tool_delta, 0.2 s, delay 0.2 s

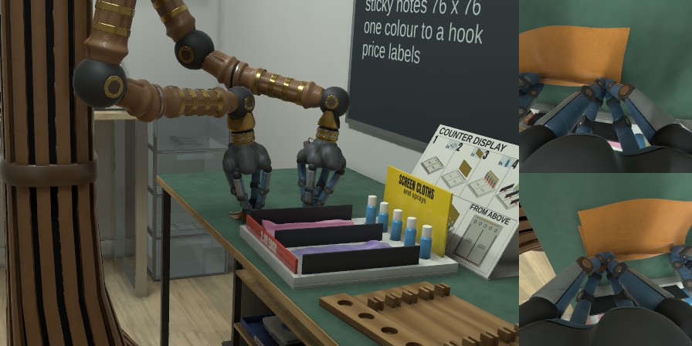R 3 512 1799, 16 99 6, 89 -12 -44, 1, tips 0 -10 182, 9 0 183, -3 11 184, -12 2 182. L 162 512 1855, -16 99 -6, 43 12 90, 0, tips 0 10 183, 10 1 183, 1 -9 182, -11 -3 184. Base. Camera 548, 1 23 97, 100 -4 0

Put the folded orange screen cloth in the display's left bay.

R503500488500500500499t500528482i460500474m503460474r536498475 L503501489500500500500t500482491i479499488m499519489r523503488 B500500500
